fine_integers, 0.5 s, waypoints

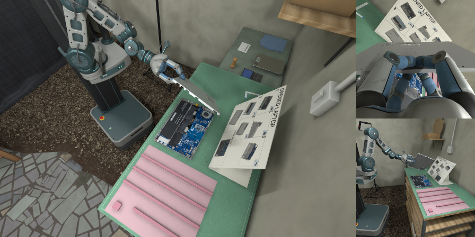R 639 182 247, 92 28 -27, 29 -96 -2, 1, tips 0 -10 155, 10 0 155, 0 10 156, -10 0 156. Base. Camera 1022 -218 797, -37 37 -85, 69 72 2
63917,18193,24670,-23355,-3234,-17675,66,0,-990,15536,1037,0,15470,0,976,15586,-974,0,15563,0,0,0

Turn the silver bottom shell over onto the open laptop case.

67288,12159,20550,-21474,3472,-14279,0,0,1211,14125,-1972,-200,13161,-100,-2418,12888,2327,-200,13063,-16,0,3
